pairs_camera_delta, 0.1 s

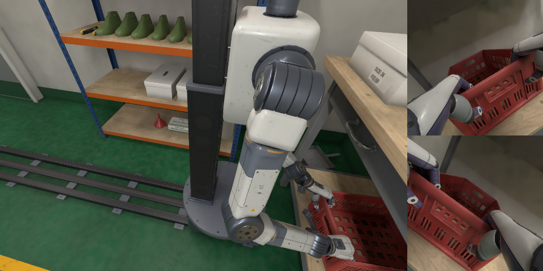R 529 446 739, 32 63 71, 95 -22 -23, 13, tips 16 26 124, 21 54 125, 5 53 125, -12 50 121, -28 64 109. L 547 335 843, 23 91 34, -90 7 43, 11, tips 16 -29 125, 21 -57 126, 5 -54 125, -12 -50 122, -26 -58 109. Base. Camera 1174, 3 -74 -67

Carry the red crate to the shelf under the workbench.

R: position x=+1 y=-3 z=-1 rotation rx=-0.1 ry=+0.9 rz=-0.9 grip=+26 thumb thumb_x=-1 thumb_y=-10 thumb_z=-1 index index_x=+0 index_y=+19 index_z=+0 middle middle_x=+0 middle_y=+17 middle_z=+1 ring ring_x=+0 ring_y=+21 ring_z=+1 little little_x=+0 little_y=+11 little_z=+0 | L: position x=-2 y=+0 z=+3 rotation rx=-0.6 ry=-0.2 rz=-0.1 grip=+28 thumb thumb_x=-1 thumb_y=+13 thumb_z=-1 index index_x=+0 index_y=-18 index_z=-2 middle middle_x=+0 middle_y=-17 middle_z=+0 ring ring_x=+0 ring_y=-18 ring_z=+1 little little_x=-1 little_y=-14 little_z=+0 | base forward=+0 left=+0 turn_left=+0.0
